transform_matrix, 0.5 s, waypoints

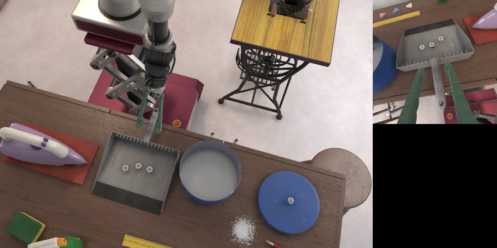R 261 -384 79, 0 -62 -79, -100 0 0, 50. Camera 490 -718 1038, -11 36 -92, 96 29 0
matrix: -0.005 -1.000 -0.001 0.261 -0.786 0.004 -0.618 -0.384 0.618 -0.003 -0.786 0.079; gripper: 0.050

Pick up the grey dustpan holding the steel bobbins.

matrix: -0.010 -1.000 0.004 0.261 -0.771 0.005 -0.637 -0.409 0.637 -0.010 -0.771 0.026
